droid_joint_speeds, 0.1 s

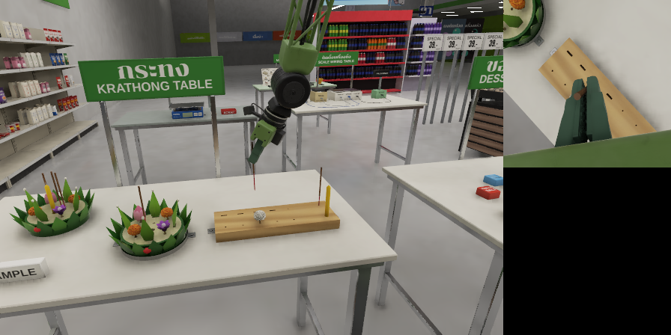R joints 4 42 121 -50 -13 29, 841 -16 192, 43 14 -89, 31 -95 0, 3. Torso joints 816. Base. Camera 327 597 490, 60 -71 -36, -77 -63 -3

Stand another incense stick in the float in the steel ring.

[-0.14, 0.03, -0.26, -1.39, 0.06, 1.16, 1.00, 0.000, 0.000, 0.000, 0.00]
